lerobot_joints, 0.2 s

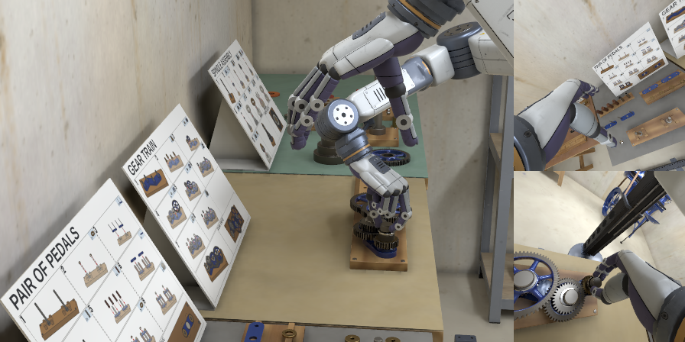R joints 74 62 -95 98 112 -90 -121, 391 -311 85, 0 0 -100, -90 43 0, 18, tips 15 30 125, 24 63 125, 6 63 125, -10 40 59, -21 40 54. L joints 100 75 -56 119 88 -100 42, 441 337 458, 0 0 -100, -100 0 0, 96, tips 15 12 123, 21 -106 124, 4 -106 125, -13 -107 122, -28 -104 102. Torso joints 751. Base. Camera 422 1222 727, 13 -93 -33, -99 -14 -2
{"right_j1.pos": 74.4, "right_j2.pos": 61.8, "right_j3.pos": -95.4, "right_j4.pos": 98.5, "right_j5.pos": 112.1, "right_j6.pos": -90.3, "right_j7.pos": -120.8, "right_grip.pos": 18, "right_thumb_x.pos": 14.8, "right_thumb_y.pos": 30.3, "right_thumb_z.pos": 124.6, "right_index_x.pos": 23.5, "right_index_y.pos": 62.7, "right_index_z.pos": 125.1, "right_middle_x.pos": 6.5, "right_middle_y.pos": 63.2, "right_middle_z.pos": 125.0, "right_ring_x.pos": -9.5, "right_ring_y.pos": 40.5, "right_ring_z.pos": 59.2, "right_little_x.pos": -21.2, "right_little_y.pos": 40.1, "right_little_z.pos": 53.5, "left_j1.pos": 100.3, "left_j2.pos": 74.8, "left_j3.pos": -56.4, "left_j4.pos": 119.1, "left_j5.pos": 87.8, "left_j6.pos": -99.9, "left_j7.pos": 42.1, "left_grip.pos": 100, "left_thumb_x.pos": 15.1, "left_thumb_y.pos": 12.0, "left_thumb_z.pos": 123.1, "left_index_x.pos": 21.1, "left_index_y.pos": -105.7, "left_index_z.pos": 124.2, "left_middle_x.pos": 4.0, "left_middle_y.pos": -106.2, "left_middle_z.pos": 125.3, "left_ring_x.pos": -12.5, "left_ring_y.pos": -106.9, "left_ring_z.pos": 121.5, "left_little_x.pos": -28.1, "left_little_y.pos": -104.4, "left_little_z.pos": 102.2, "t1.pos": 750.7, "forward.pos": 0.0, "left.pos": 0.0, "turn_left.pos": 0.0}

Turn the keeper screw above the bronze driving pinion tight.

{"right_j1.pos": 73.5, "right_j2.pos": 70.1, "right_j3.pos": -95.5, "right_j4.pos": 101.7, "right_j5.pos": 118.3, "right_j6.pos": -74.8, "right_j7.pos": -102.1, "right_grip.pos": 3, "right_thumb_x.pos": 15.8, "right_thumb_y.pos": 41.7, "right_thumb_z.pos": 121.2, "right_index_x.pos": 22.9, "right_index_y.pos": 59.5, "right_index_z.pos": 124.3, "right_middle_x.pos": 6.5, "right_middle_y.pos": 58.3, "right_middle_z.pos": 123.0, "right_ring_x.pos": -9.5, "right_ring_y.pos": 41.5, "right_ring_z.pos": 56.6, "right_little_x.pos": -21.2, "right_little_y.pos": 41.1, "right_little_z.pos": 51.6, "left_j1.pos": 100.4, "left_j2.pos": 74.8, "left_j3.pos": -56.3, "left_j4.pos": 119.0, "left_j5.pos": 87.9, "left_j6.pos": -100.2, "left_j7.pos": 42.1, "left_grip.pos": 100, "left_thumb_x.pos": 15.1, "left_thumb_y.pos": 12.0, "left_thumb_z.pos": 123.1, "left_index_x.pos": 21.1, "left_index_y.pos": -105.7, "left_index_z.pos": 124.2, "left_middle_x.pos": 4.0, "left_middle_y.pos": -106.2, "left_middle_z.pos": 125.3, "left_ring_x.pos": -12.5, "left_ring_y.pos": -106.9, "left_ring_z.pos": 121.5, "left_little_x.pos": -28.1, "left_little_y.pos": -104.4, "left_little_z.pos": 102.2, "t1.pos": 749.4, "forward.pos": 0.0, "left.pos": -0.1, "turn_left.pos": 0.0}
